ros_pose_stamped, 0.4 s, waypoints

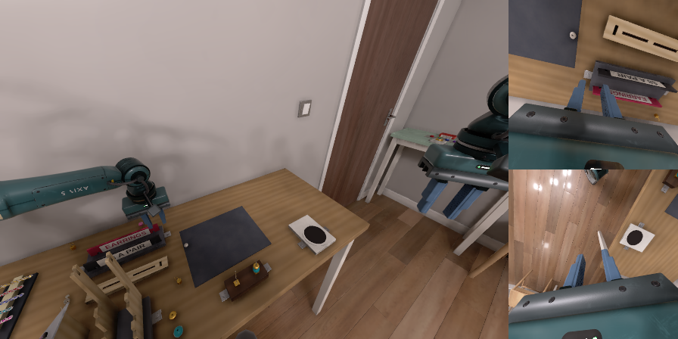R 350 -373 300, 1 0 -100, 42 91 1, 31. L 521 302 101, 11 5 -99, -49 87 -1, 29. Base. Camera 119 -3 537, 86 -3 -52, -4 -100 0
right_pose: {position: {x: 0.3500, y: -0.3728, z: 0.3002}, orientation: {x: 0.216, y: 0.976, z: 0.002, w: 0.003}}
right_gripper: {position: 0.0313}
left_pose: {position: {x: 0.5207, y: 0.3020, z: 0.1012}, orientation: {x: -0.251, y: 0.966, z: 0.011, w: 0.058}}
left_gripper: {position: 0.0290}
base: {forward: 0.0000, left: 0.0000, turn_left: 0.000}

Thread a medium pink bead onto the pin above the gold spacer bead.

right_pose: {position: {x: 0.3501, y: -0.3729, z: 0.3000}, orientation: {x: 0.216, y: 0.976, z: 0.002, w: 0.002}}
left_pose: {position: {x: 0.5888, y: 0.4136, z: 0.0800}, orientation: {x: -0.253, y: 0.964, z: 0.019, w: 0.083}}
base: {forward: -0.0001, left: 0.0000, turn_left: 0.000}
